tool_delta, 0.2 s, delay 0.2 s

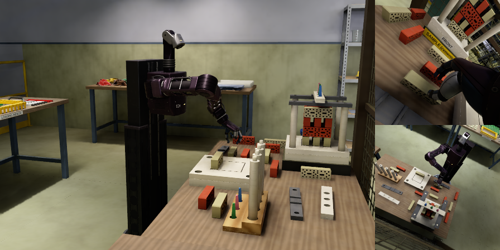R 234 497 1908, 0 100 0, 96 0 -28, 34, tips 12 16 104, 20 63 105, 5 63 105, -8 34 55, -18 33 50. Base. Camera 586, 0 21 98, 100 0 0

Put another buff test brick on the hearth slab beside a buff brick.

R500500525500500499510t500495500i500505500m500505500r500500500l500500500 B500500500
